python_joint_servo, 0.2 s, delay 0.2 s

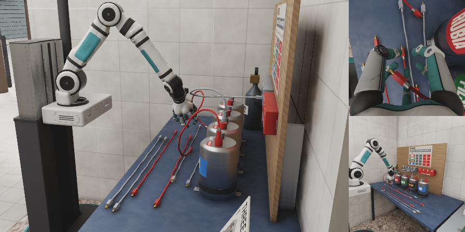R joints -11 28 116 60 31 20, 575 214 110, 21 49 -84, 52 -79 -33, 45, tips 0 -31 147, 29 -10 147, 18 25 147, -18 25 147, -29 -10 146. Torso joints 605. Base. Camera 867 -1380 635, -21 93 -29, 97 23 0
arm.servo_j([-0.191, 0.485, 2.024, 1.047, 0.540, 0.357])
arm.gripper.move(0.045)
arm.move_thumb(0.000, -0.031, 0.147)
arm.move_index(0.029, -0.010, 0.147)
arm.move_middle(0.018, 0.025, 0.147)
arm.move_ring(-0.018, 0.025, 0.147)
arm.move_little(-0.029, -0.010, 0.146)
torso.move(0.605)
base.move(0.000, 0.000, 0.000)

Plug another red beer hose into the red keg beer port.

arm.servo_j([-0.150, 0.589, 1.918, 1.168, 0.585, 0.354])
arm.move_index(0.029, -0.010, 0.146)
arm.move_little(-0.028, -0.010, 0.147)
